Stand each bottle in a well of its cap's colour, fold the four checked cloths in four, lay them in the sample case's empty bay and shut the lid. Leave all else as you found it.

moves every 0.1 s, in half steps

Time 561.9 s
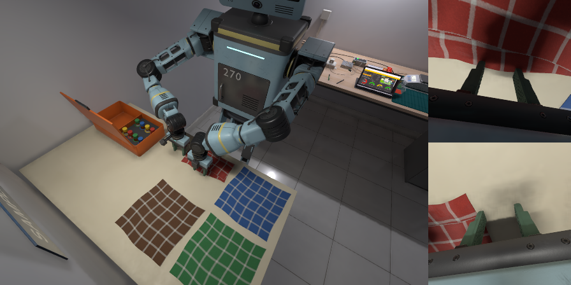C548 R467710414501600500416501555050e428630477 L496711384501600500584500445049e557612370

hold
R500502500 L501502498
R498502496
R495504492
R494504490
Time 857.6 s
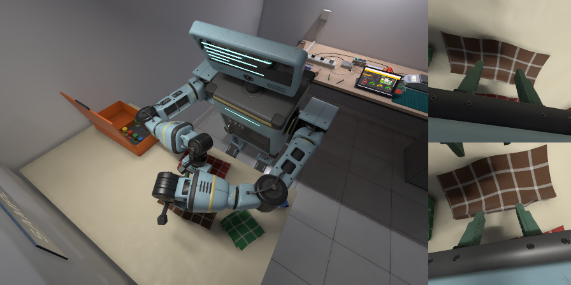C548 R489689353487596476411499546054e438653414 L478689330509598517411500546054e550639320

R500500500
hold
hold
R499510497501498498500 L504510500500498500500
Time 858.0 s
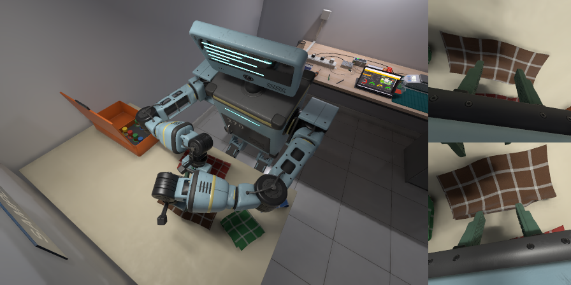C548 R489689353487596476411500545054e438653414 L478689330509598518411500545054e550639320

R498522496503496499500 L508522502500496500500
R497536494503494499500e499508506 L510536503500494500500
R497544494503494499500 L509544505500494500500
R499546495504492498500 L507550504500494500500
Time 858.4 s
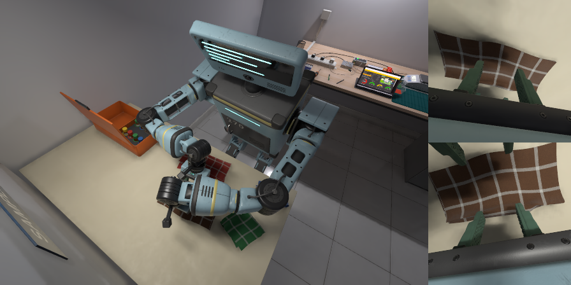C548 R489698352489597478409499542054e438655415 L480697331508598518409500542054e552643319

R499548497 L505552503500494500500
R498542499501496498500 L502544501500496500500
R500534500 L500536500
R500526500 L500526500
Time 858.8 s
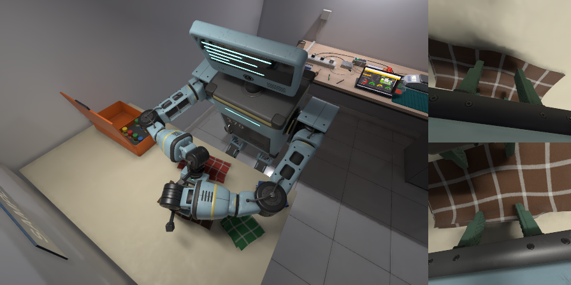C548 R488706351491597478408500539054e439660417 L480707332508598518408500539054e553648319

R502518501 L500520500
R500510500 L500510500
hold
R500500500
hold
R500500500 L500500500
